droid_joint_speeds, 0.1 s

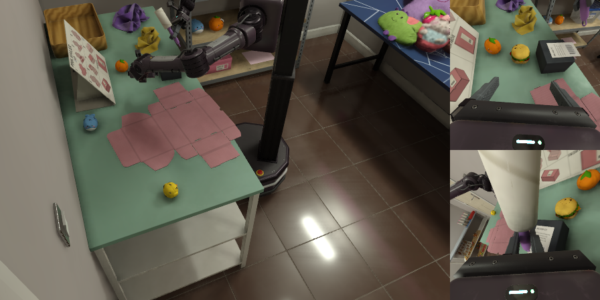R joints 45 61 -59 108 -38 20 -86, 488 -69 979, 19 87 -45, 66 -45 -60, 21. L joints 82 56 -106 82 -30 34 -128, 574 187 910, 18 -75 -64, -97 -24 0, 110. Torso joints 745. Base. Camera 5 1588 2015, 7 -66 -75, -99 -15 4

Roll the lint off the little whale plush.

[0.00, 0.01, 0.00, -0.05, 0.00, 0.06, -0.02, 1.00, 0.00, -0.05, 0.00, -0.02, -0.01, -0.02, 0.02, 0.00, 0.000, -0.025, 0.040, 0.01]
